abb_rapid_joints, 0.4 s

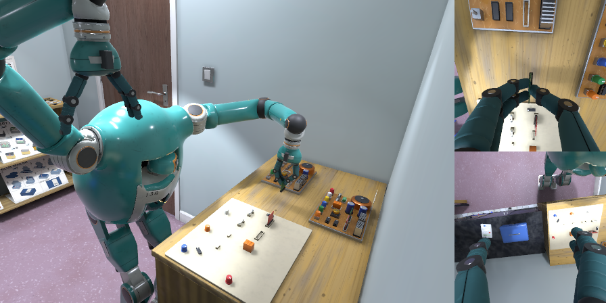R joints 29 146 29 86 -31 113 121, 330 -290 448, 0 0 -100, 0 100 0, 126, tips 0 -75 146, 12 74 147, -12 74 147. L joints 89 85 -55 106 -82 95 48, 476 326 101, -4 0 -100, 100 8 -4, 0, tips 0 6 145, 12 -7 146, -12 -7 146. Torso joints 403. Base. Camera 850 -575 624, -54 74 -40, 79 61 5
T_ROB_R: MoveAbsJ [28.8,146.3,29.1,85.9,-30.8,113.0,121.0], vmax, fine, tool0;
T_ROB_R: g_MoveTo 126.1;
T_ROB_R: Set_thumb [0.0,-74.9,145.6];
T_ROB_R: Set_index [11.5,73.6,146.7];
T_ROB_R: Set_middle [-11.5,73.6,146.7];
T_ROB_L: MoveAbsJ [89.1,85.3,-55.0,106.3,-81.5,95.2,48.1], vmax, fine, tool0;
T_ROB_L: g_MoveTo 0.0;
T_ROB_L: Set_thumb [0.0,5.8,144.9];
T_ROB_L: Set_index [11.5,-7.2,145.9];
T_ROB_L: Set_middle [-11.5,-6.9,146.0];
Set_torso [403.3];
Set_base [0.0,0.0,0.0];

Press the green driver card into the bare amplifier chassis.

T_ROB_L: MoveAbsJ [79.9,98.1,-54.1,99.9,-78.7,90.6,28.6], vmax, fine, tool0;
T_ROB_L: Set_thumb [0.0,-14.1,133.4];
T_ROB_L: Set_index [11.5,6.7,139.2];
T_ROB_L: Set_middle [-11.5,9.1,138.5];
